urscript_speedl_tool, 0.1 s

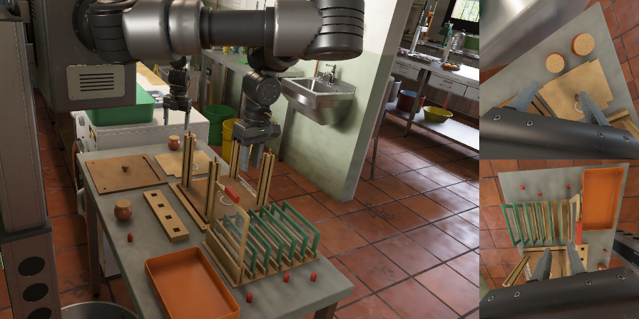R 83 454 886, 0 100 0, -77 0 -64, 30. L -193 626 1519, 0 100 0, 97 0 -25, 80. Base. Camera 762, 6 45 89, 99 -12 0

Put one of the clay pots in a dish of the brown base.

speedl(in_tool([0.000, 0.000, 0.000, 0.00, 0.00, 0.00]), a=5) # right
rq_move(186) # right
speedl(in_tool([0.086, -0.058, 0.149, -0.01, 0.01, 0.27]), a=5) # left
rq_move(70) # left
set_base([0.000, 0.000, 0.00])
